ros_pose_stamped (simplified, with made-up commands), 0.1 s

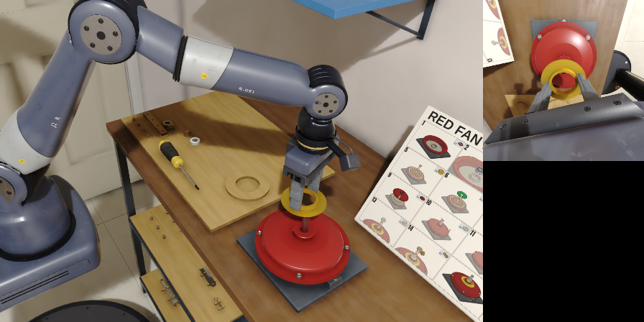R 508 -325 163, 0 1 -100, -96 -29 0, 53. Base. Camera 52 -738 715, 46 63 -62, 82 -57 3
pose: {position: {x: 0.5083, y: -0.3249, z: 0.1634}, orientation: {x: -0.802, y: 0.598, z: 0.002, w: 0.004}}
gripper: {position: 0.0533}
base: {forward: 0.0000, left: 0.0000, turn_left: 0.000}

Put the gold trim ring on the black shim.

pose: {position: {x: 0.5088, y: -0.3407, z: 0.1561}, orientation: {x: -0.802, y: 0.598, z: 0.000, w: 0.003}}
gripper: {position: 0.0475}
base: {forward: 0.0000, left: -0.0002, turn_left: 0.000}
